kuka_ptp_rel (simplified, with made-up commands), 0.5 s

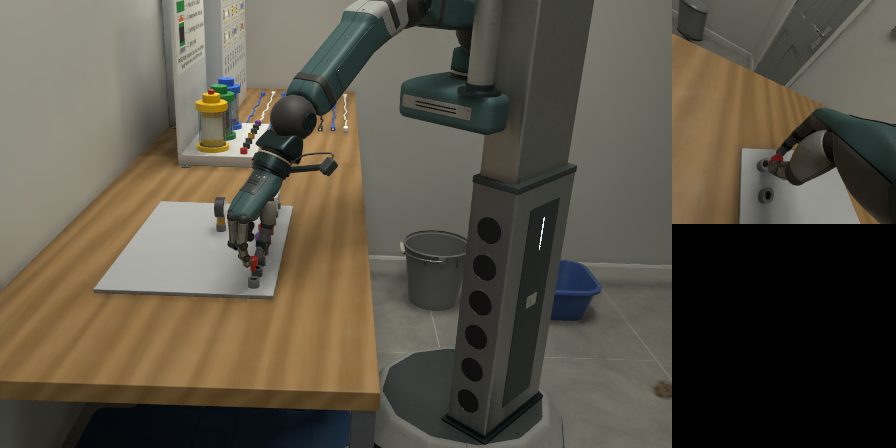R joints -96 72 53 18 0, -38 753 60, 0 0 -100, -11 99 0, 3, tips 15 34 124, 16 59 125, 6 44 68. Torso joints 727. Base. Camera -828 1379 518, 65 -67 -37, -71 -70 3

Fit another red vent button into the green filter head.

PTP_REL {A1 6.56, A2 -15.72, A3 24.31, A4 -8.72, A5 0.07}
GRIP(0.0)
SET_middle({middle_x 0.1, middle_y 0.2, middle_z -4.2})
